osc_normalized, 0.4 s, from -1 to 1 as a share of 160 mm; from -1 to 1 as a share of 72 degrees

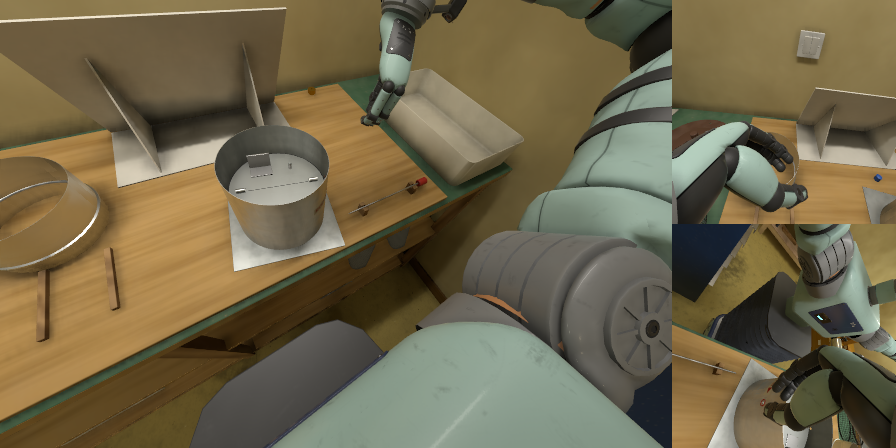R 407 -288 224, 25 11 -96, -81 57 -14, 13, tips 13 26 104, 18 52 105, 3 52 105. L 455 233 284, 11 -74 -66, -93 -31 20, 27, tips 12 -20 105, 17 -59 105, 3 -59 105. Base. Head -32 49. Camera 161 -41 434, 39 -35 -85, -52 -84 11

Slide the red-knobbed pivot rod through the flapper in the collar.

[-0.002, -0.007, -0.001, 0.000, 0.000, 0.000, 0.68, 0.000, 0.000, 0.000, 0.000, 0.000, 0.000, 0.000, 0.000, 0.000, -0.002, -0.007, 0.002, 0.000, 0.000, 0.000, 0.35, 0.000, 0.000, 0.000, 0.000, 0.000, 0.000, 0.000, 0.000, 0.000, -0.033, -0.137, -0.177, 0.000, 0.000]
